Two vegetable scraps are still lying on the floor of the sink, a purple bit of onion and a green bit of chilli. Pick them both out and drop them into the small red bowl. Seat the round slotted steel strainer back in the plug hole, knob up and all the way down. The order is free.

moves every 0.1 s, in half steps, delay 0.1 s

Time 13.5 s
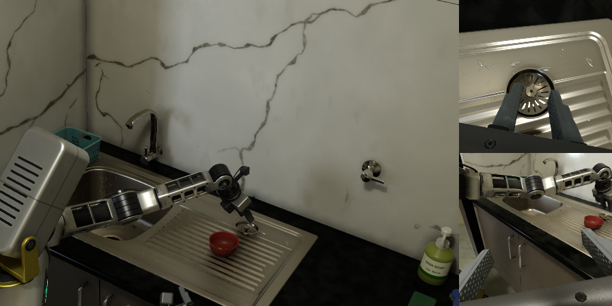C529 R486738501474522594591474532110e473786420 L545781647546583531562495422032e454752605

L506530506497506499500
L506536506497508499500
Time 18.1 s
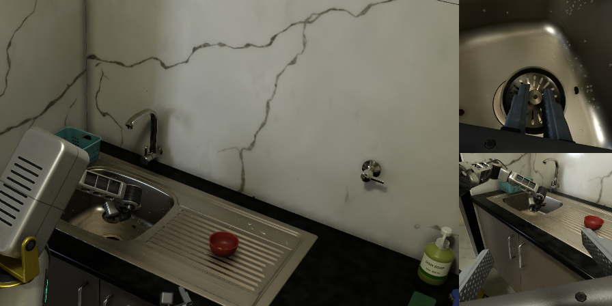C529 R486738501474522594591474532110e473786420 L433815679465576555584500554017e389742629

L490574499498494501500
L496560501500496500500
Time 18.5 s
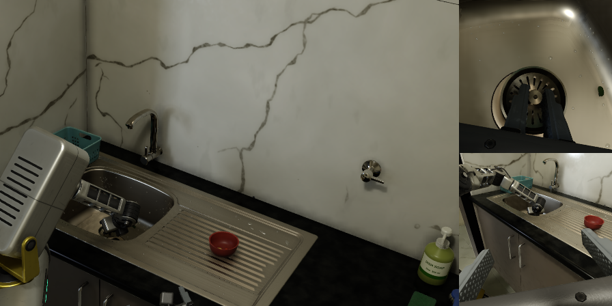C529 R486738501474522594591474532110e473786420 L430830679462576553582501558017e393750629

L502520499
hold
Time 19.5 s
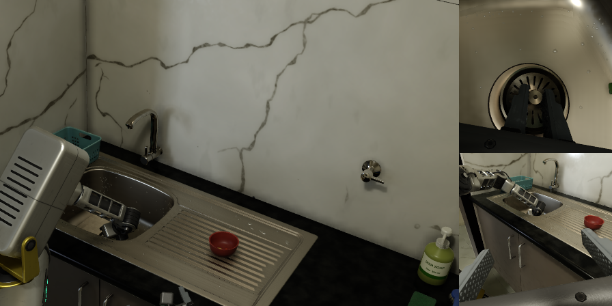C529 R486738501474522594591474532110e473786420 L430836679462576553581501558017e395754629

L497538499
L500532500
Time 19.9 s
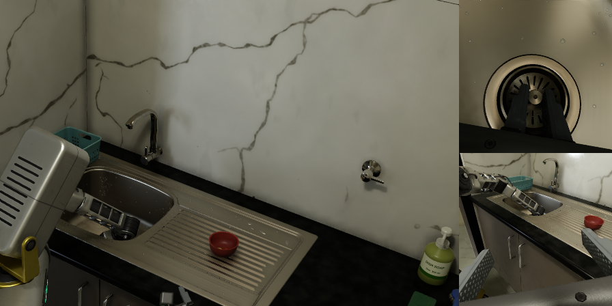C529 R486738501474522594591474532110e473786420 L430844679462576553581501558017e397759628

hold
hold
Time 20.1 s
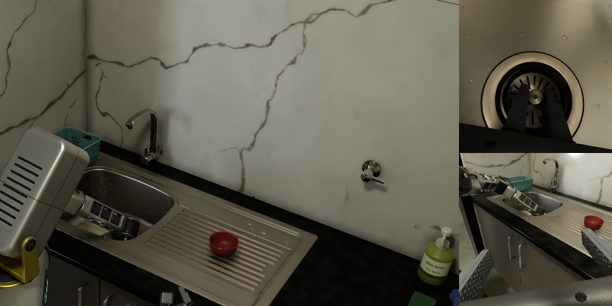C529 R486738501474522594591474532110e473786420 L430845679461576553581500558017e398760627

hold
L500502500500500500500
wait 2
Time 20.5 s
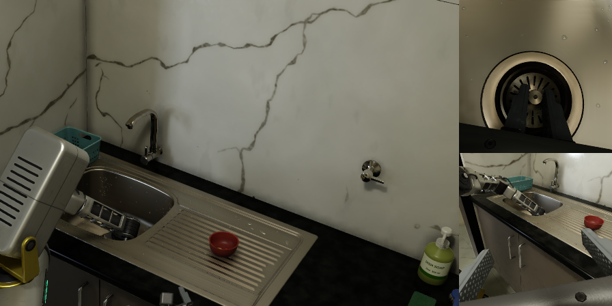C529 R486738501474522594591474532110e473786420 L430845679461575553581500558017e398760627

hold
L500500500
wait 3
L500500500500500500510
L500500500500500500507
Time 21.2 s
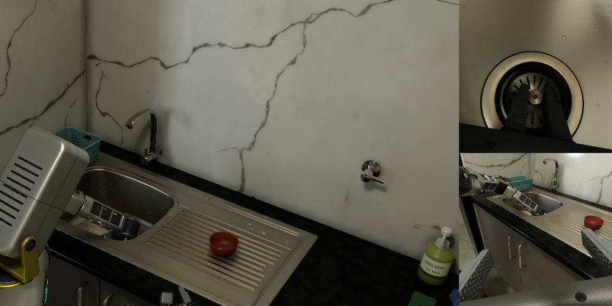C529 R486738501474522594591474532110e473786420 L430845679461576553581500558017e398760627

hold
hold
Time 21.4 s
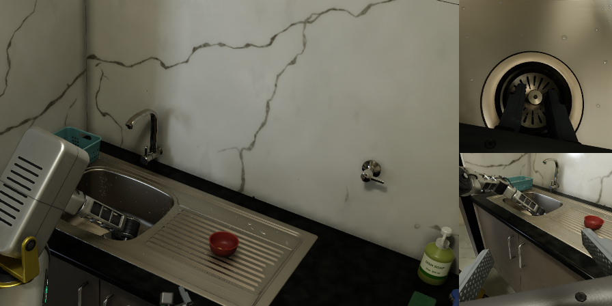C529 R486738501474522594591474532110e473786420 L430845679461576553581500558024e398760627

L500498500
L502486496
L504474492
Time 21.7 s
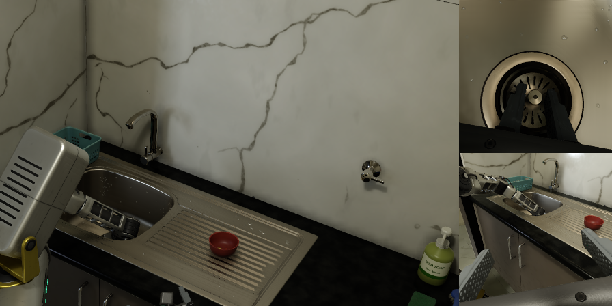C529 R486738501474522594591474532110e473786420 L430845679461576553581500558024e398760627

L507462488496506501500
L506458487488514501500
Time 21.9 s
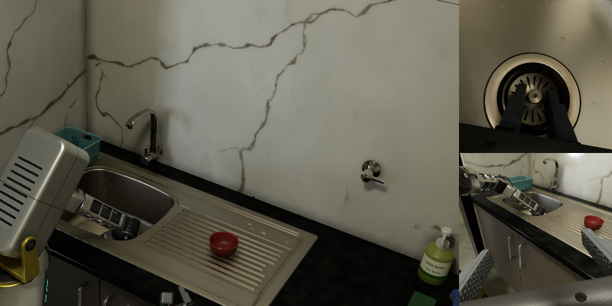C529 R486738501474522594591474532110e473786420 L430842678461575553581500558024e397758628

L502460484482520502500
L496468483478526503500
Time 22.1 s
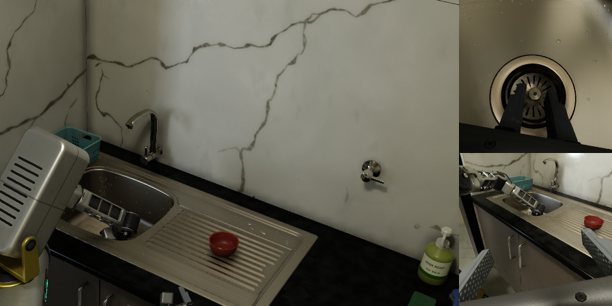C529 R486738501474522594591474532110e473786420 L431837677464577552584503554024e395754629

L492474481477528501500
L489478481477528501500
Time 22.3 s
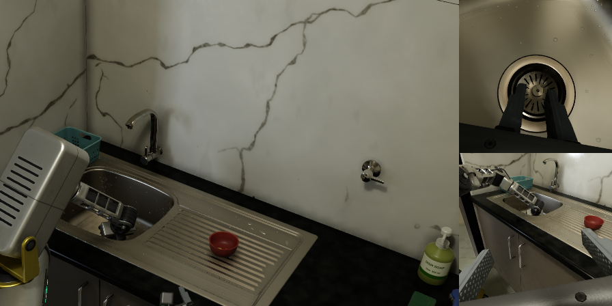C529 R486738501474522594591474532110e473786420 L431834675468581549589508546024e392749629

L487482480477530501500
L487486480475530502500
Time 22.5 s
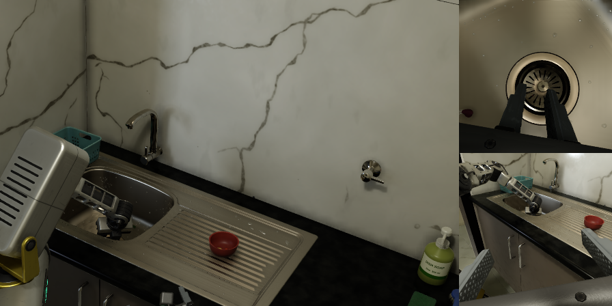C529 R486738501474522594591474532110e473786420 L430831673472585545593512535024e389743629

L485488481475528502500
L485490481477528501500
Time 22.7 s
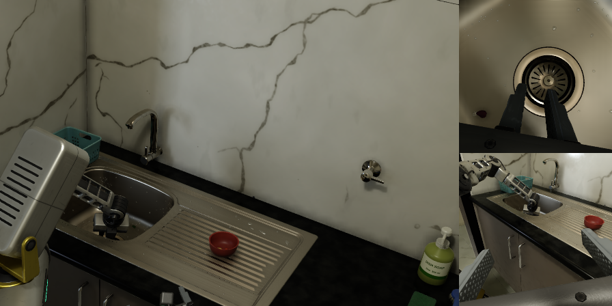C529 R486738501474522594591474532110e473786420 L428830671477589540596515523024e387737629

L485490481477528501500
L483492482475528502500
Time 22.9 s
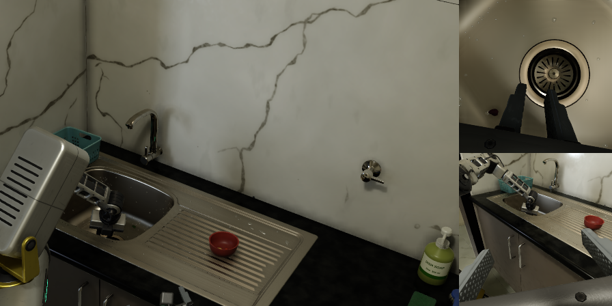C529 R486738501474522594591474532110e473786420 L427828669480592534598517511024e385733628

L483496482475530502500
L483498482477530501500
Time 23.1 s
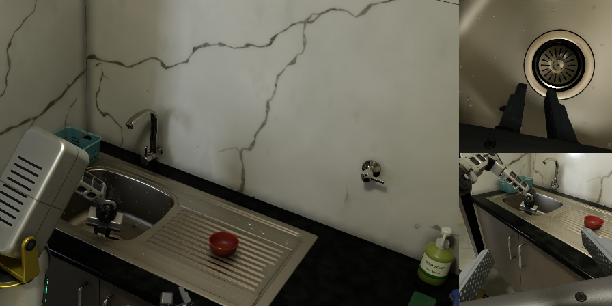C529 R486738501474522594591474532110e473786420 L425828667483595528598518499024e384730628

L482498481477530501500
L483500482477528501500
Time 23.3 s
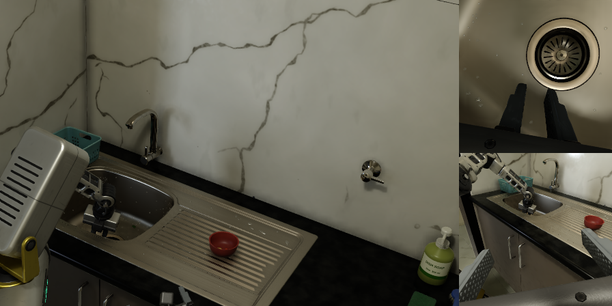C529 R486738501474522594591474532110e473786420 L423827664485597521597518486024e383727627

L482504481475528502500
L481506482475530502500
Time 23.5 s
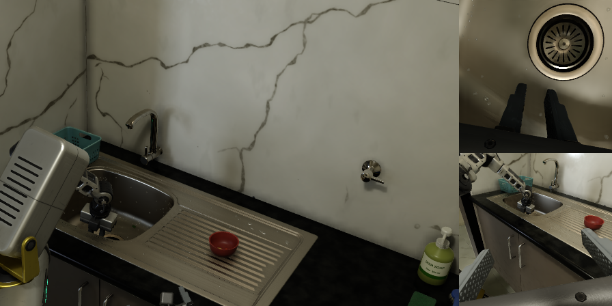C529 R486738501474522594591474532110e473786420 L421827662487598514595517474024e382726626

L481508482478530503500
L483510482478530503500
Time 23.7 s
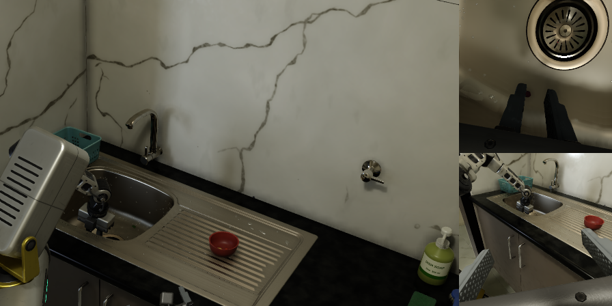C529 R486738501474522594591474532110e473786420 L419828660487599506592515463024e382726626

L482514481477530501500
L482516483477528501500
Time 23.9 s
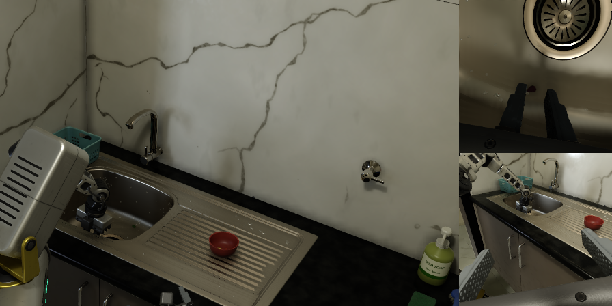C529 R486738501474522594591474532110e473786420 L417829658486599500587512452024e382726626

L483520482478526503500
L487522484479524502500
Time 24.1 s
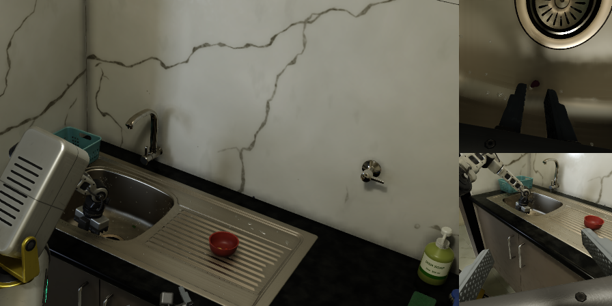C529 R486738501474522594591474532110e473786420 L415831657486599493581508442024e382728627

L489522491484522501500
L491524494487518502500
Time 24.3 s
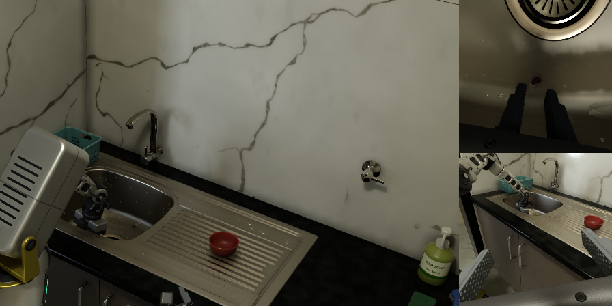C529 R486738501474522594591474532110e473786420 L414833655484598486575503434024e383730627

L494528494491512501500
L495530496496506501500
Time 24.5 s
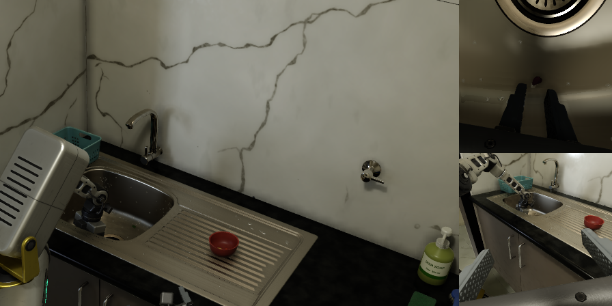C529 R486738501474522594591474532110e473786420 L413836654482597482570500429024e384733628

L498524497
L499516498
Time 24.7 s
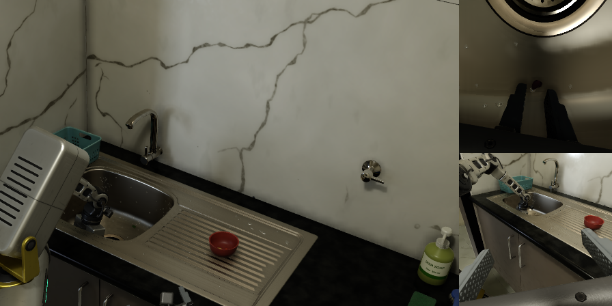C529 R486738501474522594591474532110e473786420 L412839654482596481568499427024e385736628

L500508500500500500500
L500506500
